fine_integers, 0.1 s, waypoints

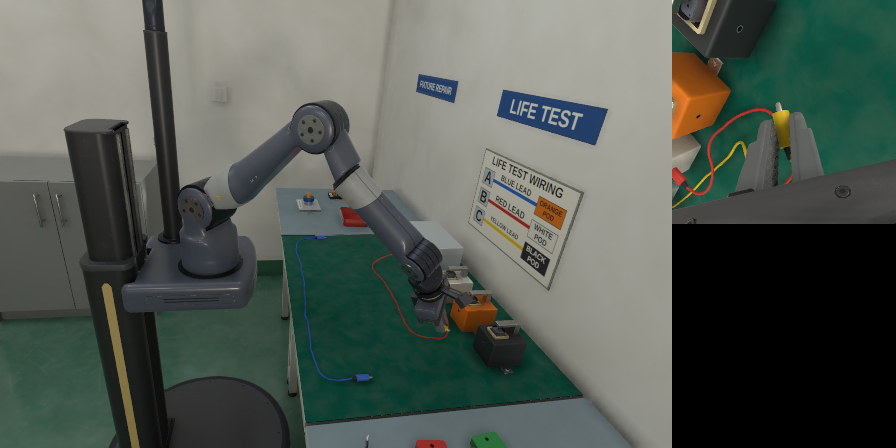R 611 -247 93, 45 15 -88, -52 -76 -40, 12. Base. Camera 184 -938 665, 19 89 -40, 98 -17 8
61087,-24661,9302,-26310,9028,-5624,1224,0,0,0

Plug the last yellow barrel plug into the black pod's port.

62471,-25943,9700,-27814,5499,-7714,24,54,-22,-1
